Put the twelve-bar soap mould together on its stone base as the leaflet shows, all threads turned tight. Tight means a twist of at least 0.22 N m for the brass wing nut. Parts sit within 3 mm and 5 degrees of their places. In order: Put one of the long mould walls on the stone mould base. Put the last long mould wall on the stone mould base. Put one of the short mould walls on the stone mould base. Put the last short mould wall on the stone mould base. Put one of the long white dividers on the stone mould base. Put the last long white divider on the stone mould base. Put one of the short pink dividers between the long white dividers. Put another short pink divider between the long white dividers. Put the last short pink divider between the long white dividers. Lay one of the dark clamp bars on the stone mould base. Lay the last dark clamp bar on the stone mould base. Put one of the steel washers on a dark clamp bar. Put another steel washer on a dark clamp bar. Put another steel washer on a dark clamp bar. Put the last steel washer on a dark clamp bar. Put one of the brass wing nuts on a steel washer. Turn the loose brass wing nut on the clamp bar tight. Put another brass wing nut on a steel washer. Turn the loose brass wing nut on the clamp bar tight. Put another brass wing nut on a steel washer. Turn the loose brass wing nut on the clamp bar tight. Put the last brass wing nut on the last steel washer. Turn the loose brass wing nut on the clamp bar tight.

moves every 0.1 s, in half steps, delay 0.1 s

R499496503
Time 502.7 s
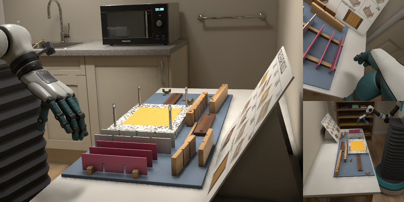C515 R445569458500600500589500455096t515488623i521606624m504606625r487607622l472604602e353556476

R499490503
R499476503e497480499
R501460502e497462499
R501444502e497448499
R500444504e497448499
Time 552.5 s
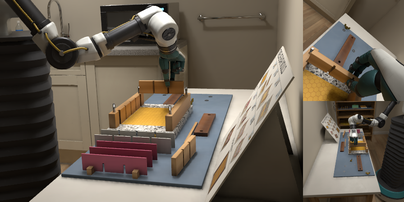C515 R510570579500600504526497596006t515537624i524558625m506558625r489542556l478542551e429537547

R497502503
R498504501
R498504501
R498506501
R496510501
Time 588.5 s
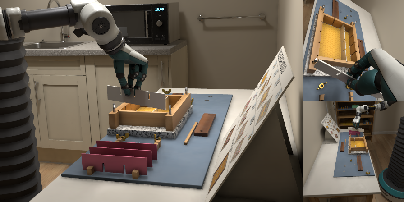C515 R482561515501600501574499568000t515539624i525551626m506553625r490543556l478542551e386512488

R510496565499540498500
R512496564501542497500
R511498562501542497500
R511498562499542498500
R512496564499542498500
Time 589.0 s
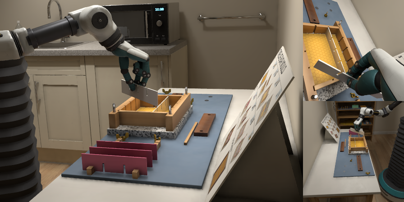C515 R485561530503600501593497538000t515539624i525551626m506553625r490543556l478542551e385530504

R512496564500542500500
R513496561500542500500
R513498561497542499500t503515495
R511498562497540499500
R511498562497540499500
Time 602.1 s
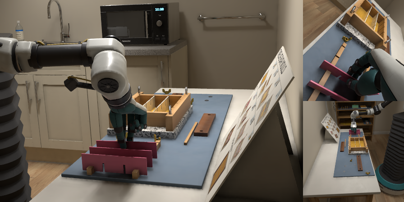C515 R478585480500600500527500596000t515540624i523554625m506554625r490540565l478539558e398523472

R498402501t501513495i499493497m499493496r500500497
R496396501m500493497r500500497l501501497
R497408503r500500497
R499436503r500500497l500500498
R499468503r500501497l500500498
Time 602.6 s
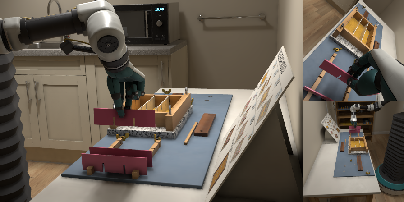C515 R478564480500600500527500596000t515540624i524553625m507553625r490540560l479540554e395514463

hold
Rr500501498l500501498
hold
R500496504
R504488526r500501499l500501499
R510482552502500499500
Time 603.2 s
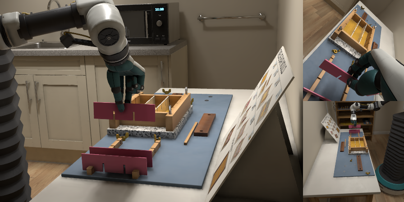C515 R479562481500600500527500596000t515540624i524553625m507553625r490541557l478541552e396514463

R516486580
R521492597504500499500r499501499
R522496605
R522496607504500499500
R522496607
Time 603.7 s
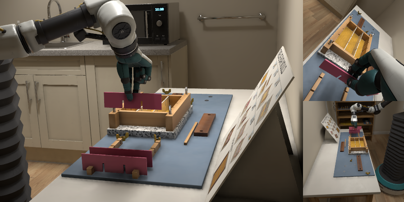C515 R484561504501600503527497596000t515540624i524553625m507553625r490543556l478542551e401524477

R522496605504500499500
R522496605
R522498607503500497500
R520496606
R520496606504500499500
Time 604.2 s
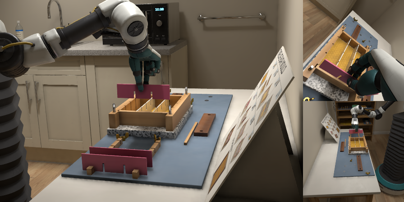C515 R490561531502600505527494596000t515540624i524553625m507553625r490543556l478542551e409532500

R522496605504500499500
R520500602
R518512590501500497500
R512526570
R504538539502500499500
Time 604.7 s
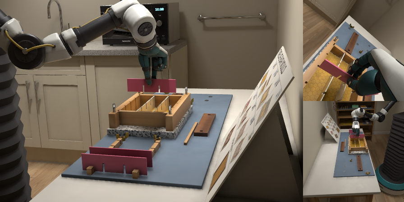C515 R496564554503600507527492596000t515540624i524553625m507553625r490543556l478542551e413532521

R499540515
R498526501
R498508501
hold
hold
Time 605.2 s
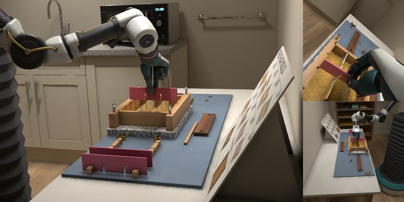C515 R496570555503600508527492596000t515540624i524553625m507553625r490543556l478542551e413532523

Rt502512496m499493496
R498498501
R498502501
R498504501
R496504501
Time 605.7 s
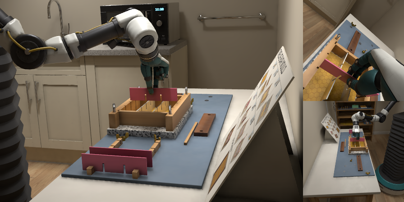C515 R496571556503600508527492596000t516540624i524553625m507553625r490543556l478542551e413532523

R496504501
R496504501
R498506501
R496510501
R496510501
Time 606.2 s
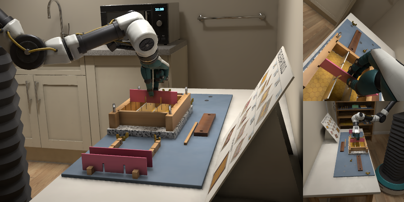C515 R496573555503600508527492596000t516540624i524553625m507553625r490543556l478542551e412533523

hold
hold
hold
R499510503
R499524503
R498530501
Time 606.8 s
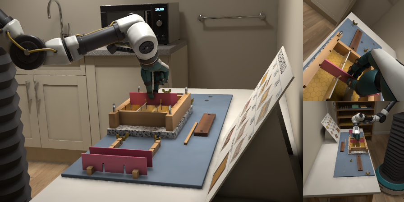C515 R496576556503600508527492596000t516540624i524553625m507553625r490543556l478542551e412533523

R498524501
R498512501
R496502501
hold
hold
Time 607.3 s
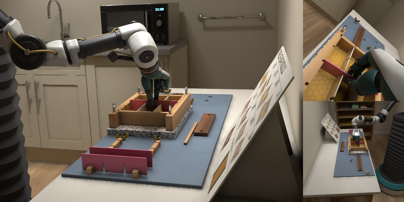C515 R496580556503600508527491596000t516540624i524553625m507553625r490543556l478542551e412533524

R498506501
R498516501t501510497i499495499m499495498
R499514503t500503499i499498499m500498499
R496506501t500499500i500501500m500501500
Rt500497500i500503500m500503500
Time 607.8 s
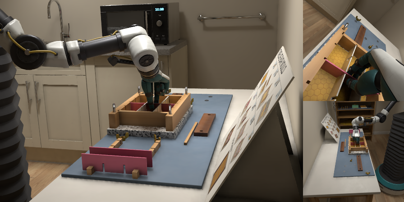C515 R496583556503600508527491596000t515538624i524554625m507554625r490543556l478542551e412533524

Rt500495500i500505500m500505500
hold
Rt500498500i500504500m500504500r500498502l500499501
Rt500499500r500498506l501498505
R497478499r500500505l500499503
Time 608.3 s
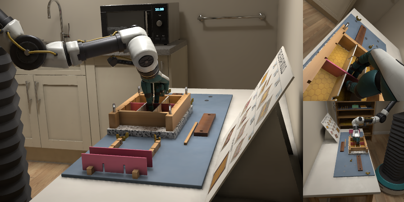C515 R496583556503600508527492596010t515534624i524560625m507560625r490541559l478541553e412533524

R498448494r500500503l501498504
R493426477t500496500i500503500m500503500r500500502l501498503
R484422448498500501500r500500502
R478438421r500500502l500500502
R476462400496500501500r500500502
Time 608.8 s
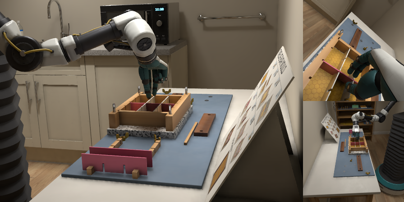C515 R494569546503600507527492596017t515530624i524563625m507563625r490541563l479538558e411534515

R472486391r500500502
R471494387r500500502l501501501
R472496389496500501500
R473496386
R473498386496500501500
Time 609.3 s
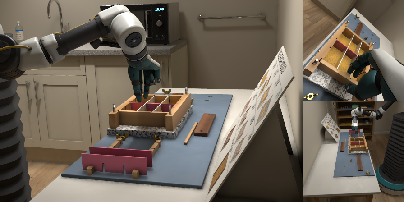C515 R487567517502600504527495596018t515530624i524563625m507563625r490541566l479539559e404531489

R472496389
R472496389496500501500
R472496389496500501500
R473498386
R474498388496500501500
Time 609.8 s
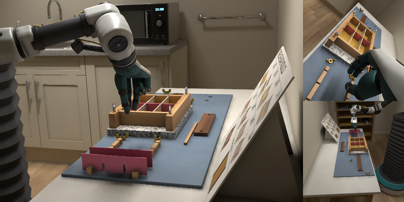C515 R480567489501600502527498596018t515530624i524563625m507563625r490541566l479539559e397519468

R474506394
R477522408
R482540436498500501500
R491552471
R496544495
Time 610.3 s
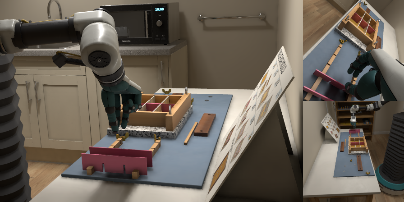C515 R476575469500600501527499596018t515530624i524563625m507563625r490541566l479539559e396515463

R499522503
R499504503
hold
hold
R497516503t500502500i500499500m500499500
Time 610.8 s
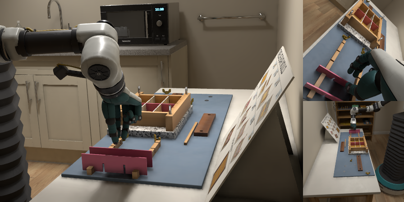C515 R476578469500600500527500596018t515530624i524563625m507563625r490541566l479539559e397516465

R498536505t500507499i499497500m500497499r500500499l500500499
R498544505t500502500i500499500m500499500r500499500l500499500
R499538503t500506499i499497499m500497499r500500498l500500499
R499522503t500502501i500496500m500496501r500500501l500500501
R498508501r500500501
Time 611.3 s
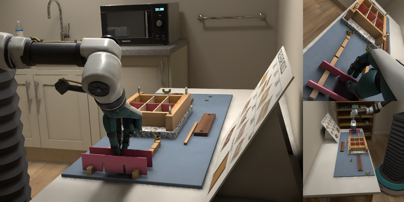C515 R476587469500600500527500596008t515536624i523559625m507559625r490540565l479539559e400519470

R496498501t500502501i500497501m500496501
Rt500504500i500496500m500494500
Rt500505500i500495500m500494500
Rt500505500i500494500
Rt500506498i500498499m499497498r500500499l500500499
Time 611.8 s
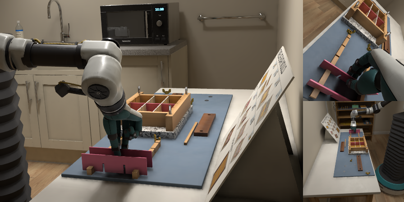C515 R476588469500600500527500596000t515538625i524554626m507554627r490540566l479539560e400520470

R499484503t501511495i499496497m499495496r500500497l501500497
R499460503t501516493i498495496m499493495
R498428501t501514494r500500497l501501497
R496400501i499493498r500500497
R496396501i499493498l500500498
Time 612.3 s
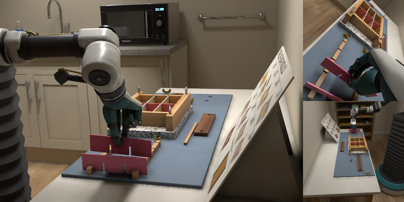C515 R476576469500600500527500596000t515540624i524554625m506553625r490540562l479540556e396515464

R497408503r500500497l500500498
R497438503
R499468503r500501497l500501498
hold
Rm500493497r500501498l500501498
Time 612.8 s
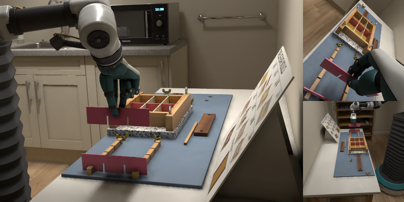C515 R476563469500600500527500596000t515540624i524554625m506553625r490541558l478541553e394508458

hold
R498494507
R503488531i498493497r500501499l500501499
R510482558500498500500
R518484590
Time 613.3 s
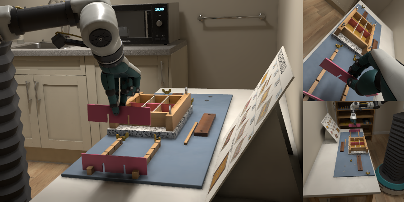C515 R477561474500600500527500596000t515540624i523553625m507553625r490542556l478542551e395510459

R522492607502498499500
R525496619504498499500
R525496619504498500500
R524496617
R524498617502498499500
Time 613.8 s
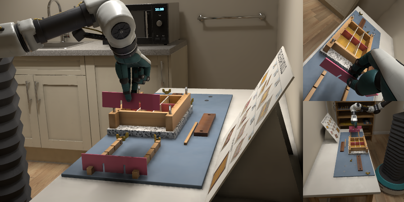C515 R483561502500600503525497597000t515540624i523553625m507553625r490542556l478542551e402523476

R524498617504498499500
R524496617504498499500
R524496617502498499500
R523498615502498499500
R520510606502498499500
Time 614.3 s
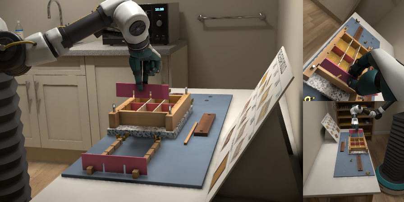C515 R490561531500600505524495597000t515540624i523553625m507553625r490542556l478542551e410531502

R516522586502498499500
R508538553
R502542521
R497530503
hold
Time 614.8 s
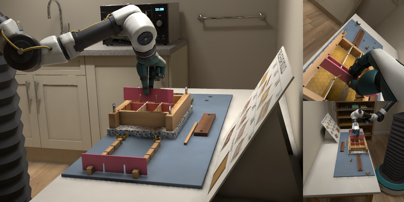C515 R493569543500600506523494597000t515540624i523553625m507553625r490542556l478542551e412532513

hold
hold
R497502503500500496500
R496504501502502493500
R498506501
